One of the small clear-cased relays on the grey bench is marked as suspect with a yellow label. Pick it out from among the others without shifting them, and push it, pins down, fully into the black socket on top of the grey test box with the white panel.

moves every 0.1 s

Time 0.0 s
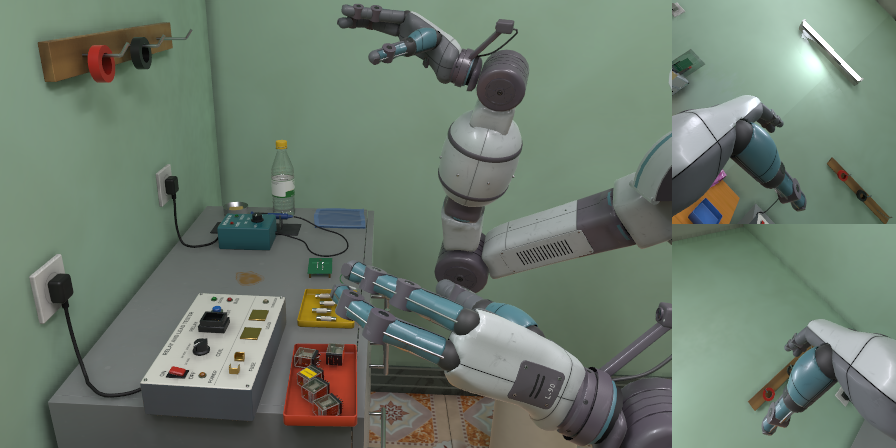C522 R511521509406497466470458586119t521486652i530630654m506630655e570643543 L516570374440491579571538559119t521513652i530370654m506370654e624684326

hold
Ri499500500m500498500
Ri497500500m500476498
Ri494500500m501446482
Ri493500499m502434454
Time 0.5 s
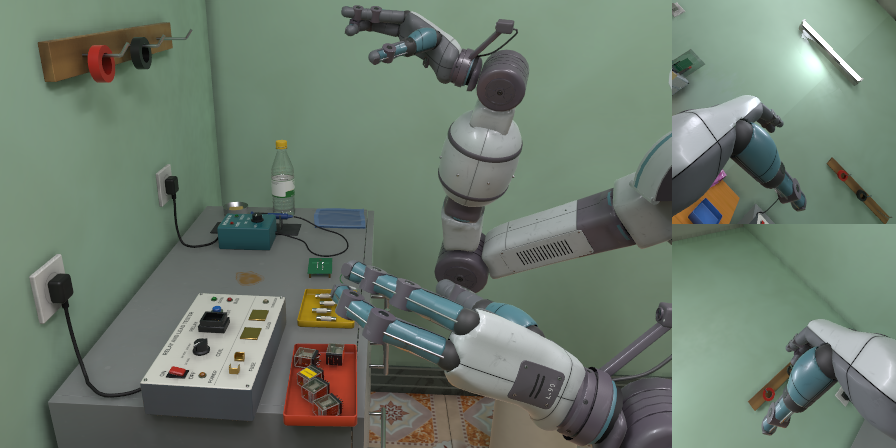C522 R511520509406497466470458586102t521486652i525629653m506588644e570643543 L516570374440491579571538559119t521513652i530370654m506370654e624684326

Rm502452449
Rm502479463
Rm501495485
Rm500498492
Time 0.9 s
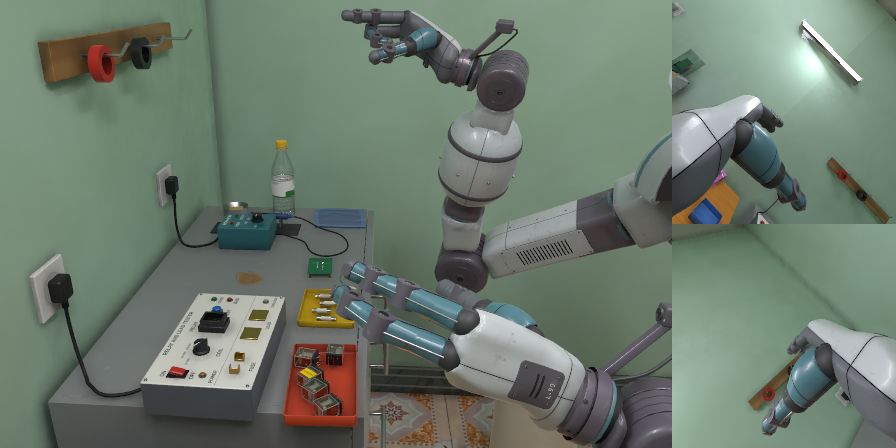C522 R511520509406497466470458586083t521486652i522625654m508554598e570643543 L516570374440491579571538559119t521513652i530370654m506370654e624684326

Ri499499500m500500494
R499502499501500501500t500503501i499496500m500500496
R498506497502499503500t500507501i500493500
R497513493505498507500t500510501i500493499
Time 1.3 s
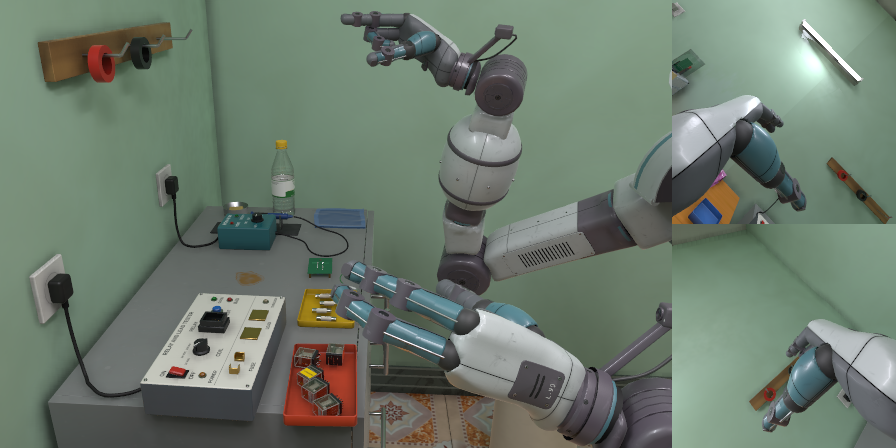C522 R511522508406495465470456585074t522491653i521617656m508554593e571645543 L516570374440491579571538559119t521513652i530370654m506370654e624684326

R495520490508497511500t500511501i500493499
R493526487511497514500t500510500i500493499e543545504
R492528486512496516500t500510500i500492500e547545504
R492528485512496516500t500511500i500490500e547541502
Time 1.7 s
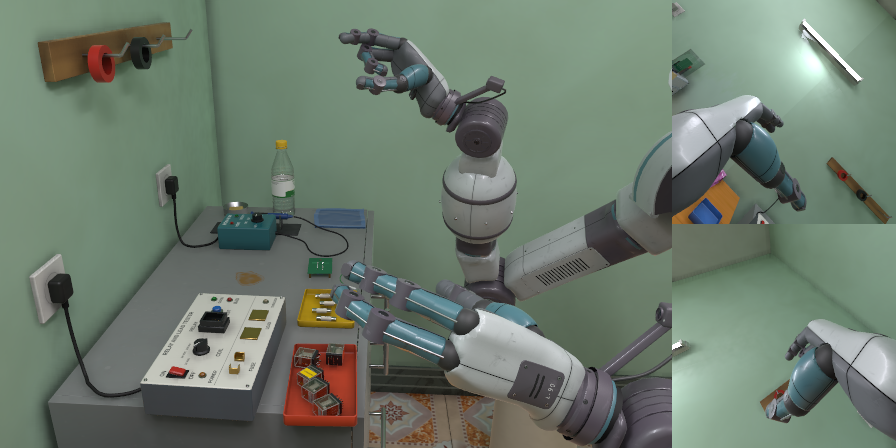C522 R508531502410484459477438575056t522505653i522607655m508554593e586660545 L516570374440491579571538559119t521513652i530370654m506370654e624684326

R493528484513495516500t500511500i500489500
R493527484513495516500t500511500i500489500
R492528485514495515500t499510500i500489500
R491527486514494514500t500510500i500495500
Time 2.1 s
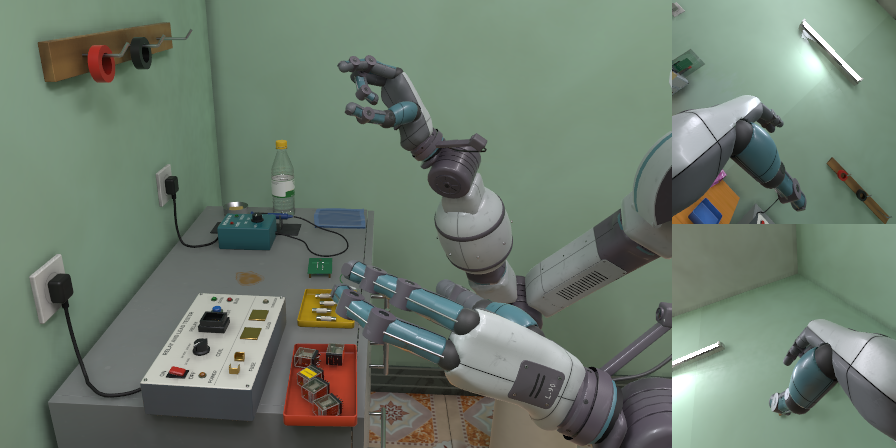C522 R506541495417475450487422561036t521518653i522594655m508554593e601673543 L516570374440491579571538559119t521513652i530370654m506370654e624684326

R491526487515494514500t500509500i500495500
R492525487515494514500t500499500i500498500
R492525487515494513500t501508498i502486498m500500498
R492524487515494512500t500501500i500498500m500501500
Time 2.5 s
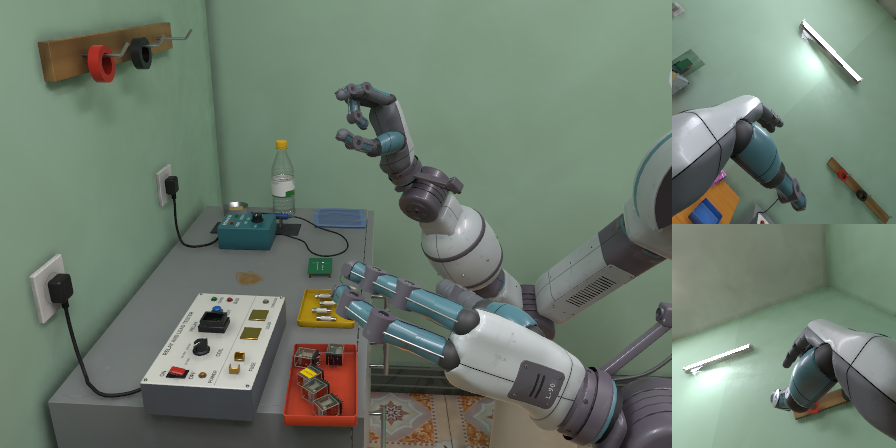C522 R503551489427472438499409542024t522525653i523585654m508554592e608678542 L516570374440491579571538559119t521513652i530370654m506370654e624684326

R492523487515494512500t500504500i500500501m500500501
R492522487516493512500t500508499i500494499m500500499
R492521488517493511500t502521496i503480495m500499496
R493520489517493510500t500500501i500502500m500500501e491488514
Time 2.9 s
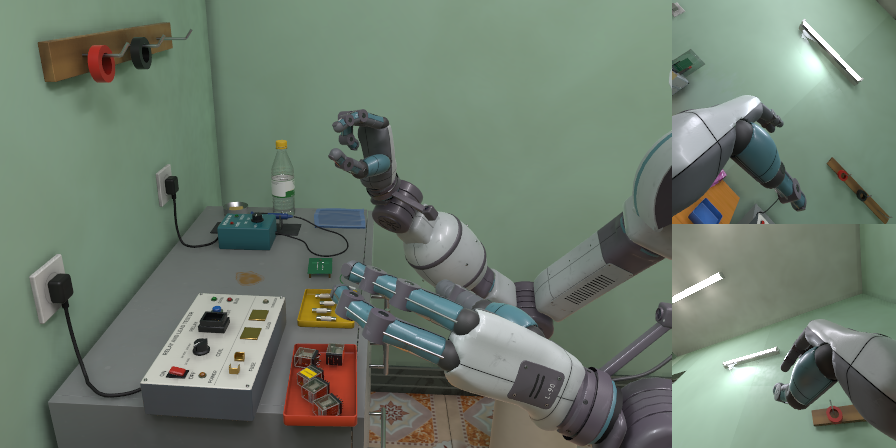C522 R500560484437476426511403522006t523538651i524575652m508554590e608677543 L516570374440491579571538559119t521513652i530370654m506370654e624684326

R493520488517493510500t499493502m500500502e489487513
R492520487517493510500t499489502e487484515
R492519488517493509500e486479519
R493519489517493508500
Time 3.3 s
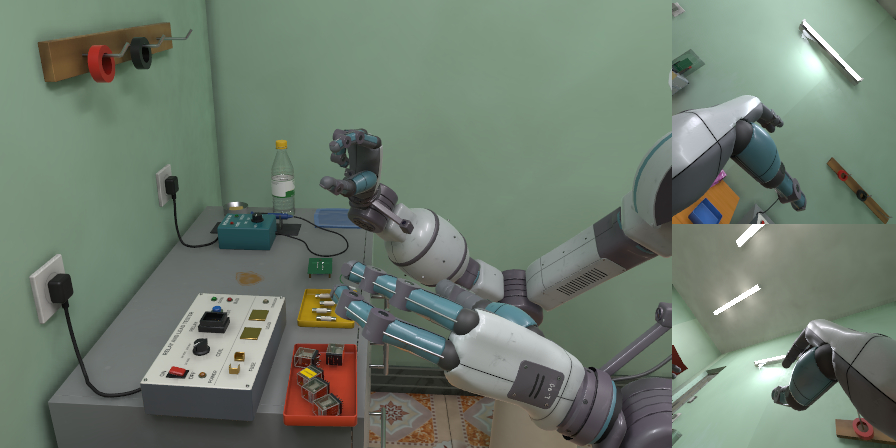C522 R498569478447486417524403501023t521528653i523588655m508554593e603671548 L516570374440491579571538559119t521513652i530370654m506370654e624684326

R493518488518492508500
R493517488518492508500
R493518488518492507500
R493517488518493507500
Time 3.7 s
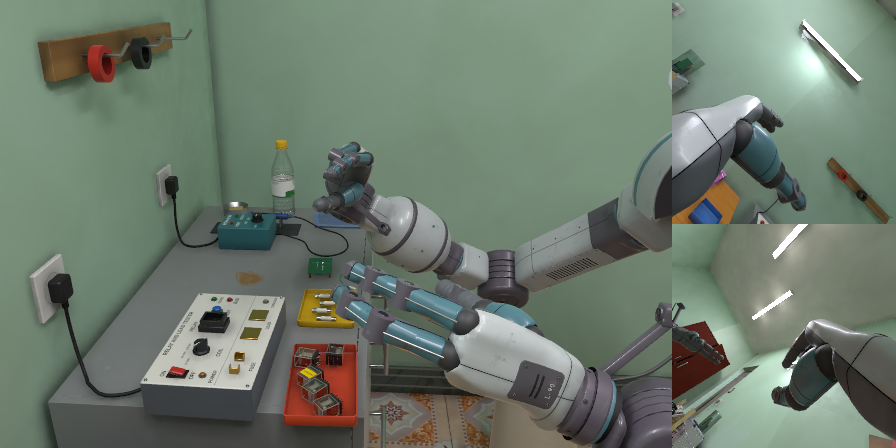C522 R496577473457502410535408481023t521527653i522588655m508554593e596661555 L516570374440491579571538559119t521513652i530370654m506370654e624684326

R493517488519493506500
R494516487519492506500
R494516487519492505500
R494516487519492505500
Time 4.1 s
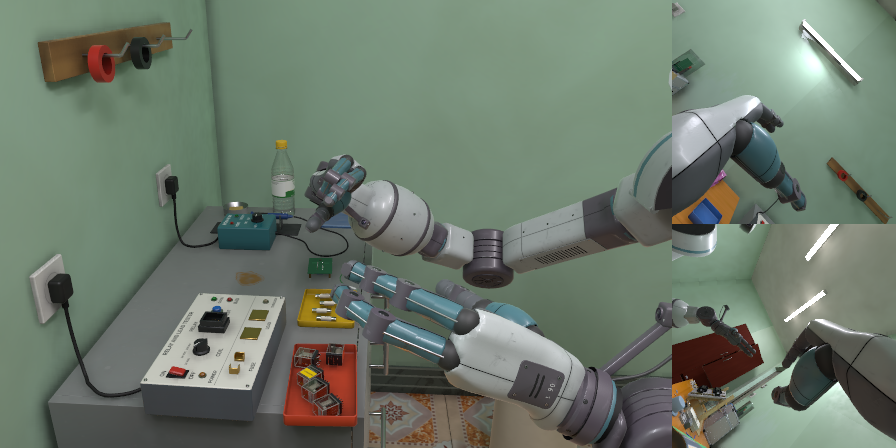C522 R493585468465522409546419463023t521527653i522588655m508554593e587649559 L516570374440491579571538559119t521513652i530370654m506370654e624684326

R494516488519493504500e478471503
R494516488519493504500
R494515487519493503500
R494515486520492503500
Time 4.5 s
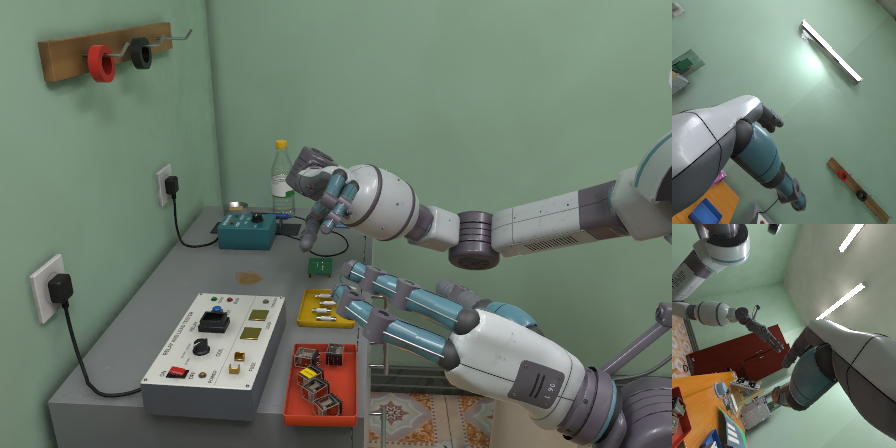C522 R491592463472543414554433449023t522527653i522588655m508554593e579638560 L516570374440491579571538559119t521513652i530370654m506370654e624684326

R494515486520492503500
R494515486520493502500
R494516486519493501500
R494515487519493501500
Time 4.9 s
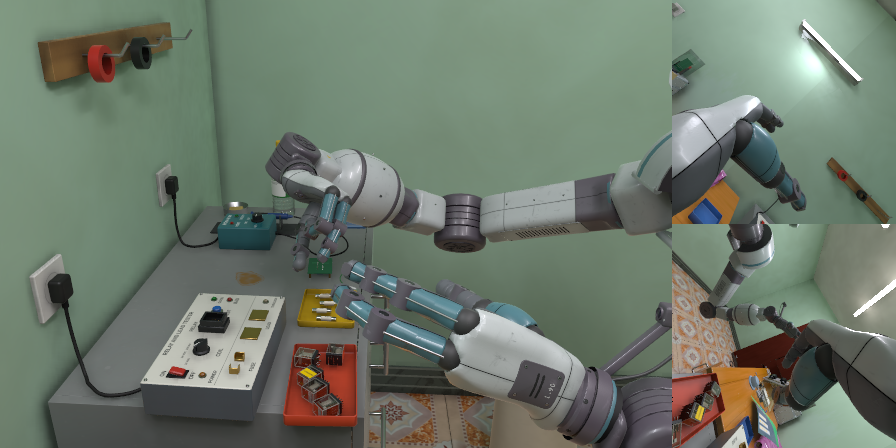C522 R489600458480564426562450440023t522527653i522588655m508554593e569626557 L516570374440491579571538559119t521513652i530370654m506370654e624684326

R494515486520493501500
R495515486520493501500
R495515485520494500500
R494515485520494499500
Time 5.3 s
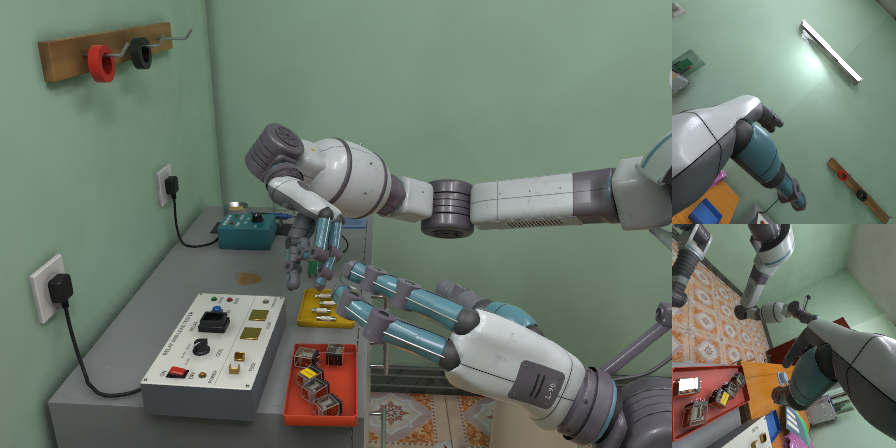C522 R487606454485580441568465435023t522527653i522588655m508554593e560615550 L516570374440491579571538559119t521513652i530370654m506370654e624684326

R494515485520494499500
R495516485520494498500
R495516485520494498500
R494516485520495497500
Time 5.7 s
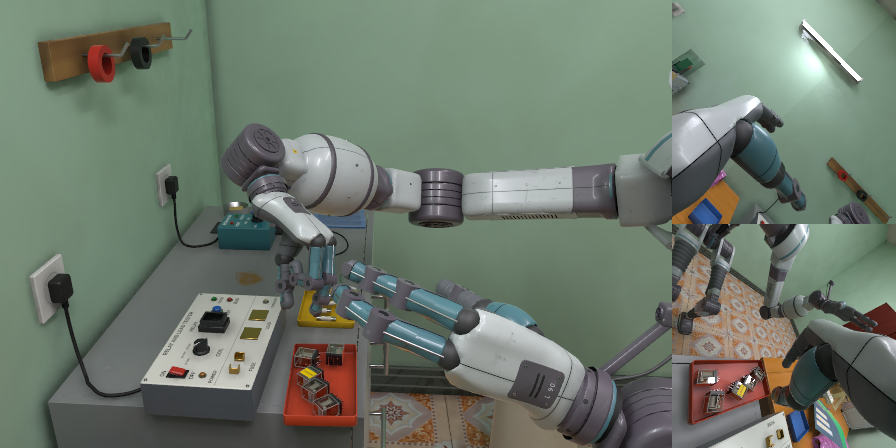C522 R485614448492594467574483434023t522527653i522588655m508554593e552605540 L516570374440491579571538559119t521513652i530370654m506370654e624684326

R494516485520495497500
R495519485520495497500e483478466
R497523486519495497500e485475469
R500530491516497497500e491486479
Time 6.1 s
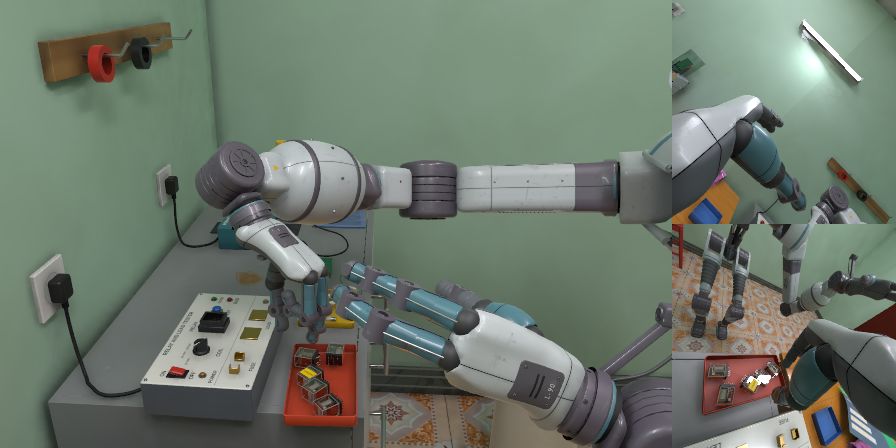C522 R483623444499600493578497437023t521527653i522588655m508554593e545596526 L516570374440491579571538559119t521513652i530370654m506370654e624684326

R503536499510498498500
R505535505505499500500
R504525506
R503513503
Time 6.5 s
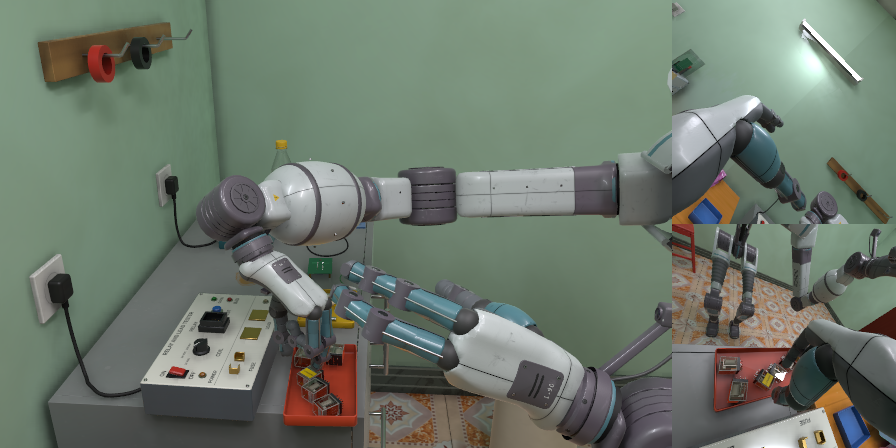C522 R485636445500600500578500438023t522527653i522588655m508554593e545598525 L516570374440491579571538559119t521513652i530370654m506370654e624684326

hold
hold
hold
hold
hold
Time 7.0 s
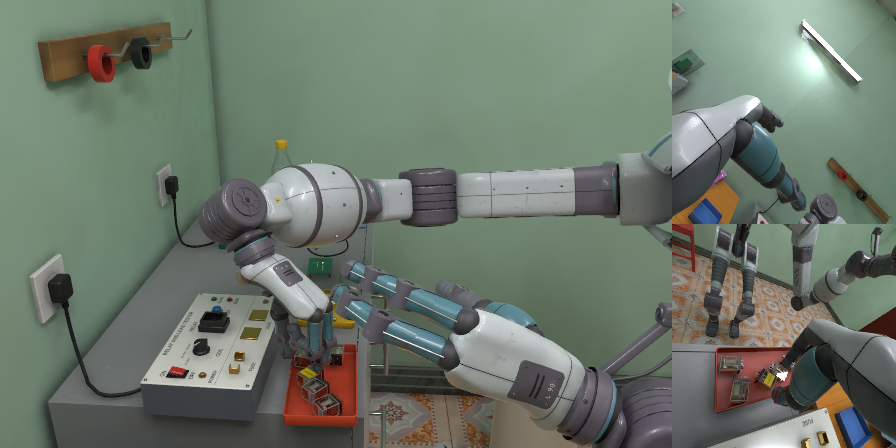C522 R485636445500600500578500438023t522527653i522588655m508554593e545599526 L516570374440491579571538559119t521513652i530370654m506370654e624684326

hold
Re499487503
Re499475506
Re499468507
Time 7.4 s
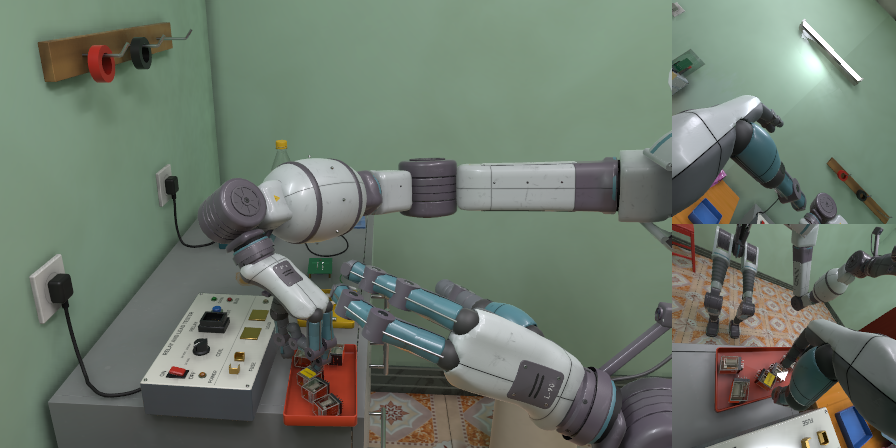C522 R485636445499600500578501438023t522527653i522588655m508554593e545594527 L516570374440491579571538559119t521513652i530370654m506370654e624684326

Re499469505
Re500469504
R500500500e500469502
Re500468500
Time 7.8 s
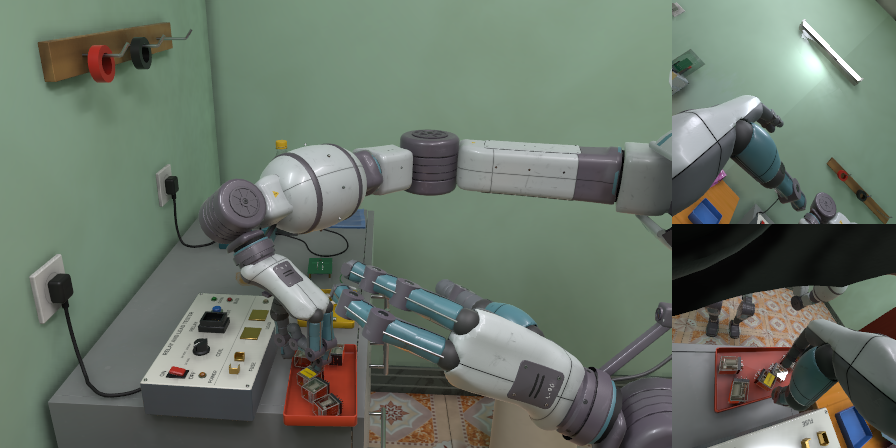C522 R485636445500600500578500438023t521527653i522588655m508554593e545582529 L516570374440491579571538559119t521513652i530370654m506370654e625684326

Re500470499
Re500468496
Re501469495
Re501475495
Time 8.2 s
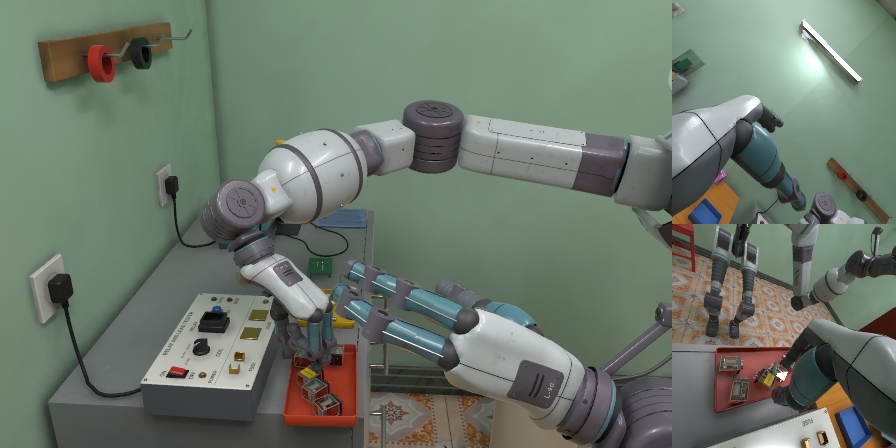C522 R485636445500600500578500438023t522527653i522588655m508554593e545569527 L516570374440491579571538559119t521513652i530370654m506370654e624684326

hold
R500500500
hold
hold
hold
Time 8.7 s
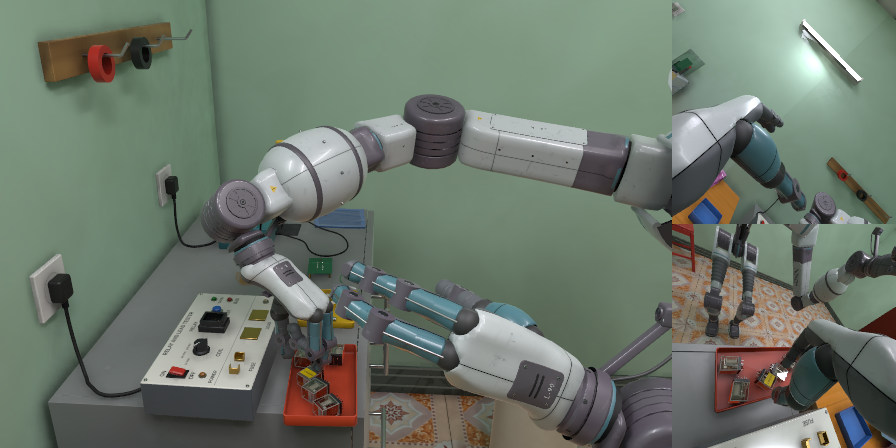C522 R485636445500600500578500438023t522527653i522588655m508554593e545566527 L516570374440491579571538559119t521513652i530370654m506370654e624684326

R503501503
R505504507
R509508513
R511512515
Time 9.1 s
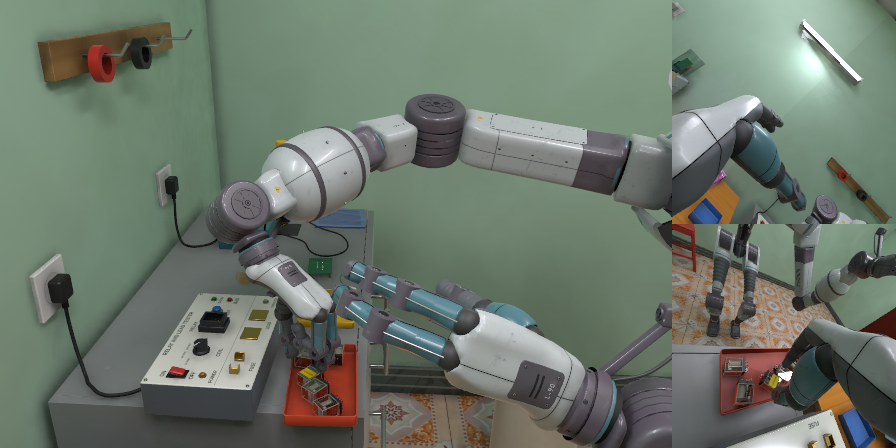C522 R487638448499600500578500438023t521527653i522588655m508554593e546567530 L516570374440491579571538559119t521513652i530370654m506370654e624684326

R509515512
R504517505
R501516501
R500513500
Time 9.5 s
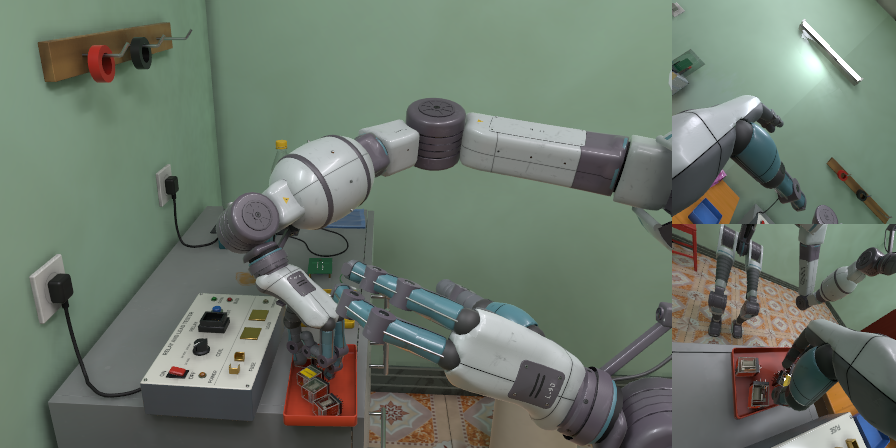C522 R490644451500600500578500438023t522527653i522588655m508554593e547570534 L516570374440491579571538559119t521513652i530370654m506370654e624684326

R500508500
R500505500
hold
hold
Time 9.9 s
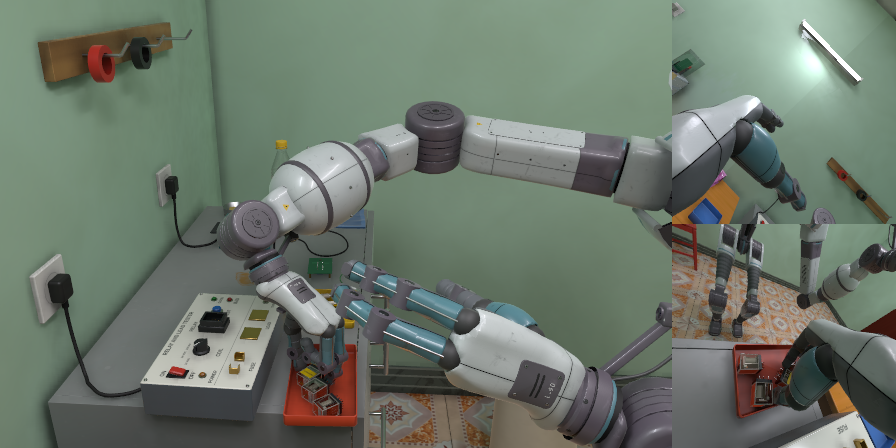C522 R490646451500600500578500438023t522527653i522588655m508554593e547571534 L516570374440491579571538559119t521513652i530370654m506370654e624684326

Rt500503500i500498500
Rt500507500i500495500
Rt500506500
Rt500505500i501495500
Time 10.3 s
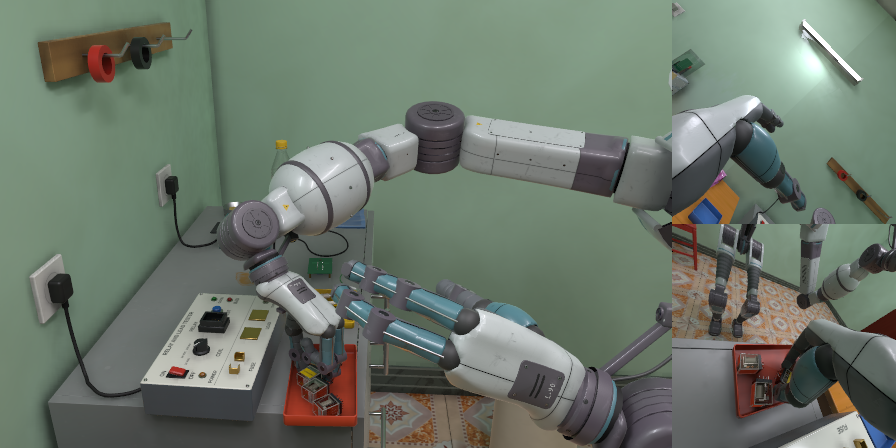C522 R490646451500600500578500438015t522533653i523584655m508554593e547571534 L516570374440491579571538559119t521513652i530370654m506370654e624684326

Rt500504500i501495500
Rt500504500i501495500
Rt500501500i500498500
Rt500507498i500493498m500500499
Rt501515496i502486496m500500496
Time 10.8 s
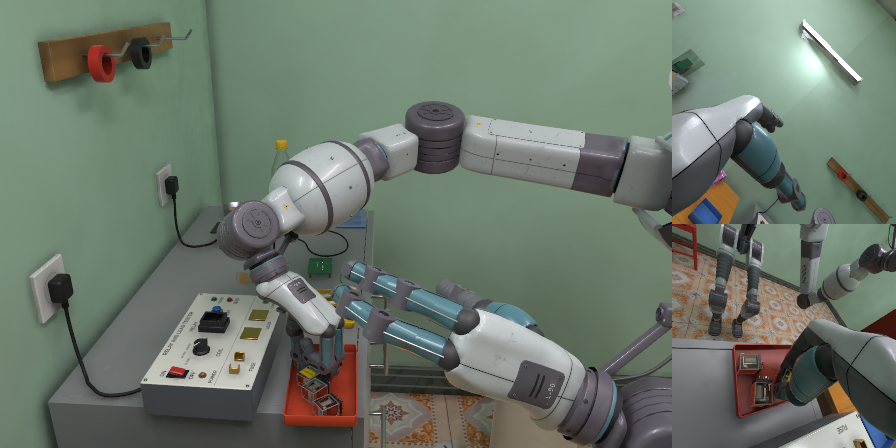C522 R490646451500600500578500438012t522535653i523581655m508554593e547571534 L516570374440491579571538559119t521513652i530370654m506370654e624684326

Rt502521493i503480493
Rt502520494m500500496
Rt502520494i503480494m500500496
Rm500500496
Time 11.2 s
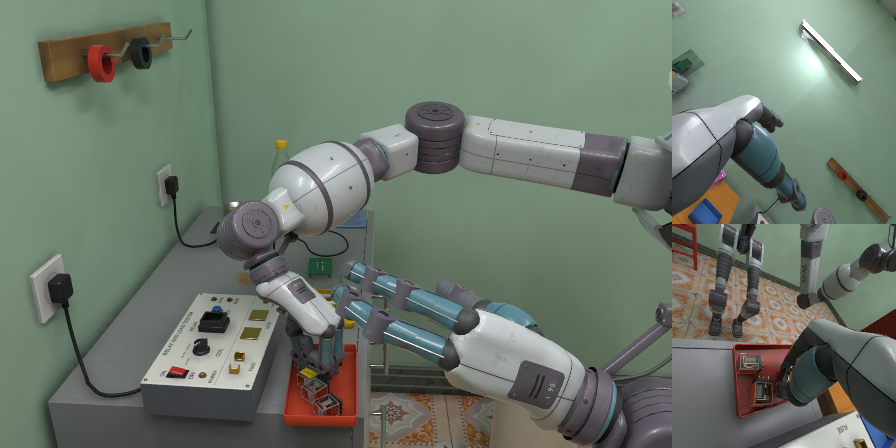C522 R490646451500600500578500438009t521537653i523579654m509554587e547571534 L516570374440491579571538559119t521513652i530370654m506370654e624684326

Rm500500496
hold
R500499500t503520494m500500496
R500496500
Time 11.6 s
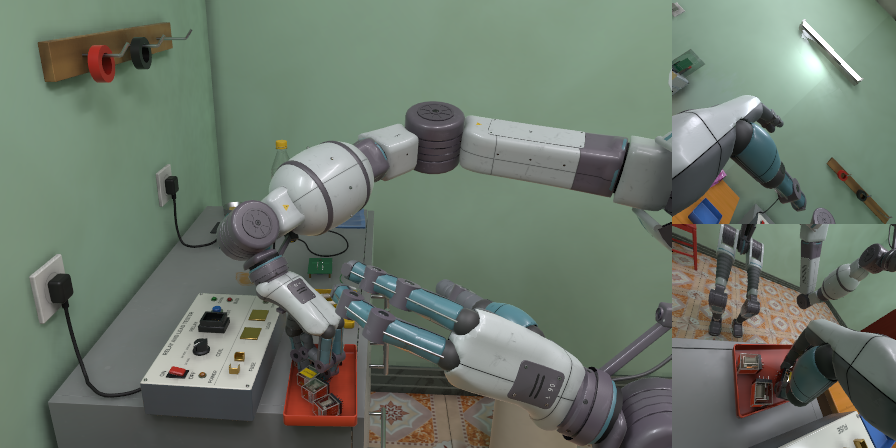C522 R490646451500600500578500438009t521537653i523579655m509554583e547571534 L516570374440491579571538559119t521513652i530370654m506370654e624684326

R500491500m500500496
R500481501500497500500
R499473503500492500500m500501498
R497468505500487500500
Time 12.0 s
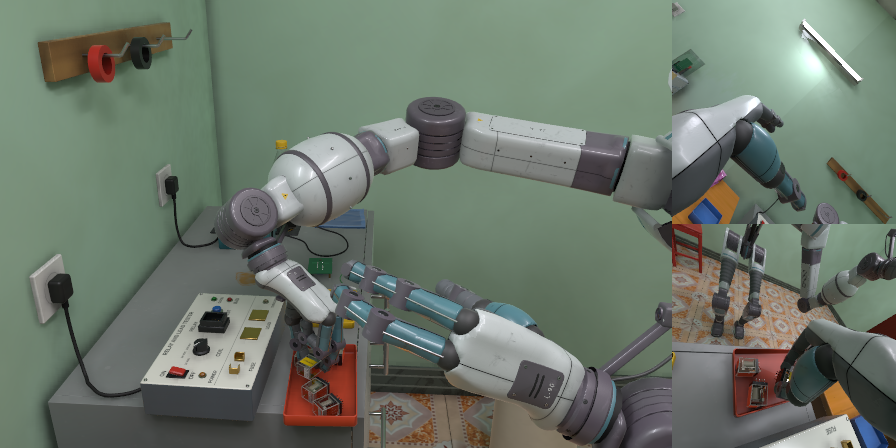C522 R489640451499600500581500441010t521537653i523579655m509555579e547568533 L516570374440491579571538559119t521513652i530370654m506370654e624684326

R496470507501482500500e497483484
R494474510501480499500
R494479511501479499500
R493483513500480500500
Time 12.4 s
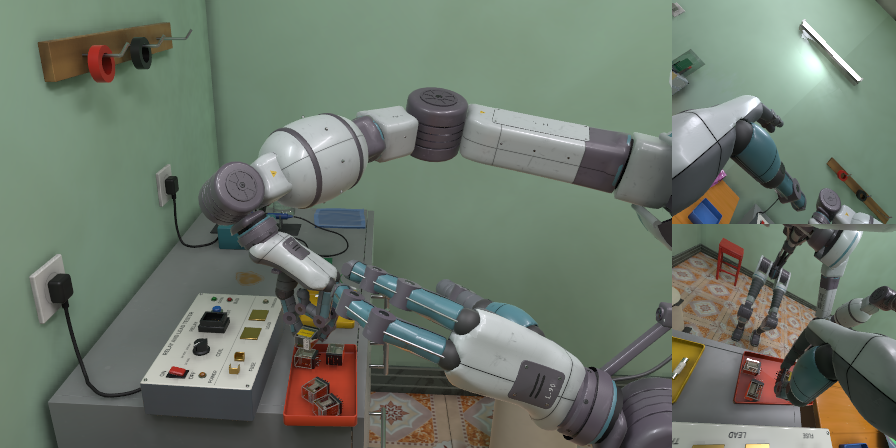C522 R488629455500600499594500465010t521537653i523579655m509555579e546563527 L516570374440491579571538559119t521513652i530370654m506370654e624684326

R493485514501480500500
R493487516501479500500
R492489516501479500500e498487485 Le500501500
R491492517501480500500e499479483
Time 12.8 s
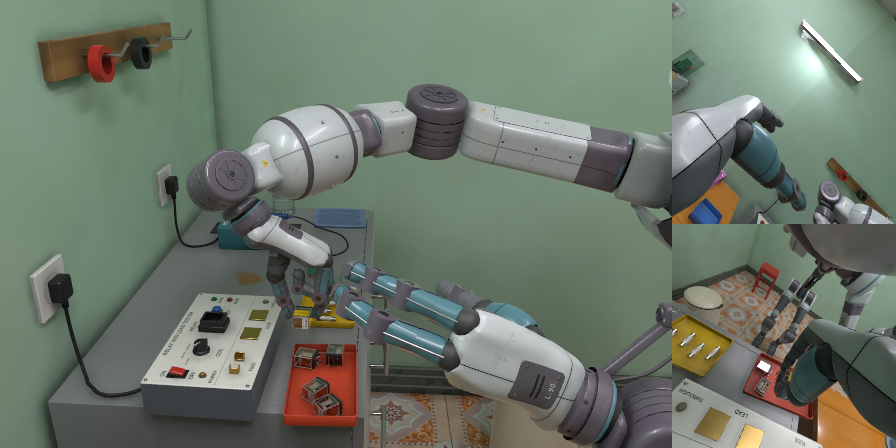C522 R485623461500600499600500493010t521537653i523579655m509555579e545560522 L516570374440491579571538559119t521513652i530370654m506370654e624684326

R491493518501480500500e501473483
R491494519501479500500e501482488
R490494519501479500500e501487490
R490498521501479500500e501490493
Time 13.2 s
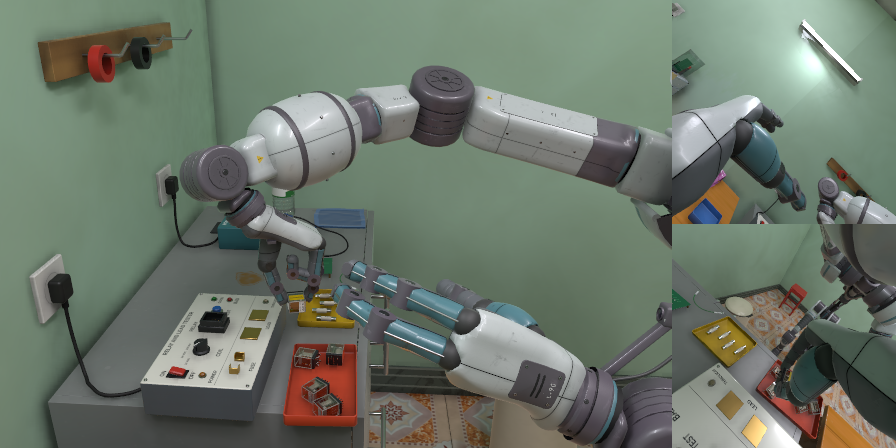C522 R481621469500600499598500522010t521537653i523579655m509555579e545552517 L516570374440491579571538559119t521513652i530370654m506370654e625684326

R488498521501480500500e504485494
R489498521501480500500e504486496
R490498521501480501500e502490499
R489499522501479501500t504520494e503492503
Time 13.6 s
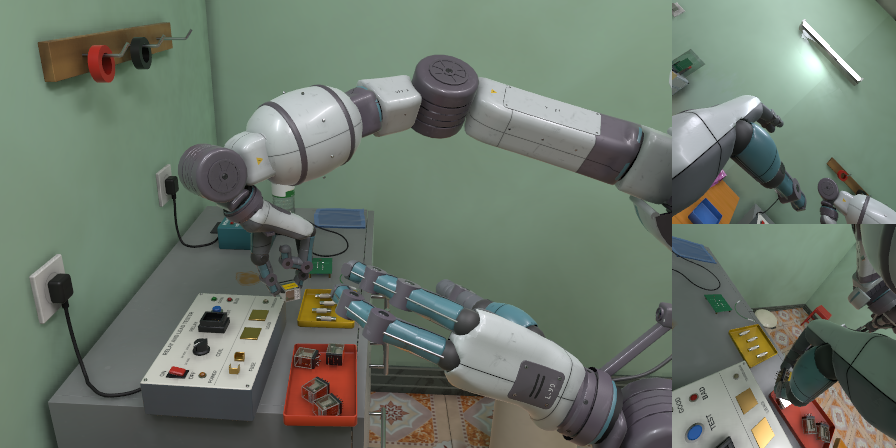C522 R477620477501600499588500548010t521537653i523579655m509555579e546547516 L516570374440491579571538559119t521513652i530370654m506370654e624684326

R488500523501479501500e505491506
R489500522500479500500
R490500522500480500500
R489501522501480500500
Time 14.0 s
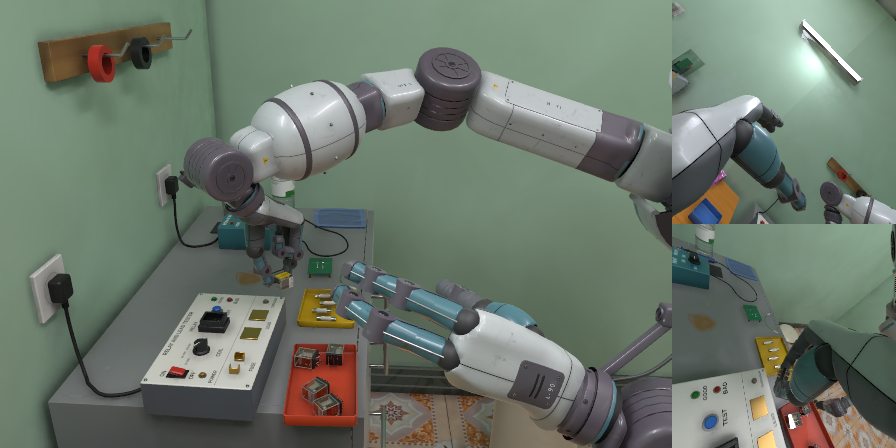C522 R472620486501600499570500571010t522537653i523579655m509555579e548545519 L516570374440491579571538559119t521513652i530370654m506370654e624684326

R489501522501480501500
R489502521500479501500
R490502521500479501500
R490503521500480501500
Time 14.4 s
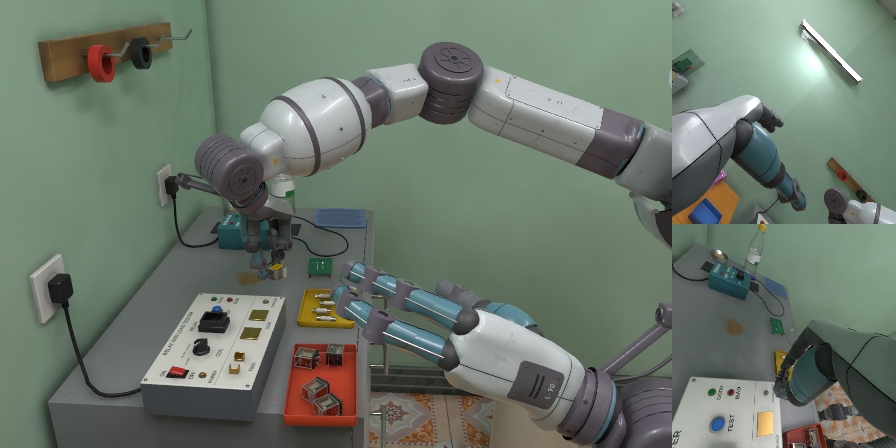C522 R468620494501600500550500587010t522537653i523579655m509555579e550543524 L516570374440491579571538559119t521513652i530370654m506370654e624684326

R490505519500480500500
R490506519500480500500
R491508518501479501500
R492509518500480501500
